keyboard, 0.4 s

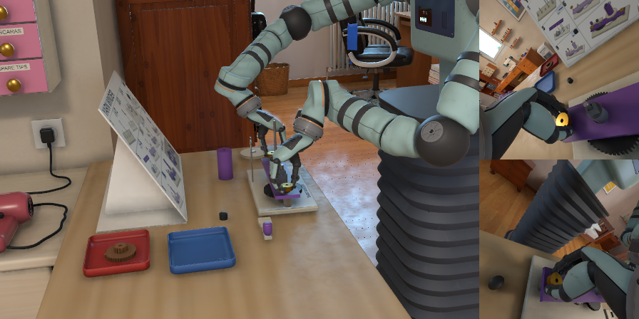R 58 467 1345, 0 100 -1, 89 0 -45, 18, tips 13 22 105, 20 52 105, 5 54 105. L 73 468 1129, 0 100 -1, 84 0 54, 18, tips 12 -21 104, 20 -51 105, 5 -53 105. Base. Camera 529, -2 34 94, 100 6 0

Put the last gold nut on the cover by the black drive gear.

R> e24 x15 thumb 0 2 -1 index 0 -1 0 middle -1 -1 -1 L> e24 x15
